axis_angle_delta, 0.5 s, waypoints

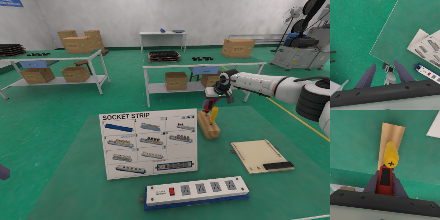R 694 -432 942, 42 -5 -91, 11 99 0, 42. L 350 340 1108, 0 0 -100, 51 -86 0, 67. Base. Camera 154 -21 1391, 77 -19 -61, -24 -97 0

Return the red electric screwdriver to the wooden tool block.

right position: 0.0 0.0 0.1; rotation: -0.21 -0.96 -0.20 0.1; gripper: 5.7
left position: 0.0 0.0 0.0
base: 0.0 0.0 0.0
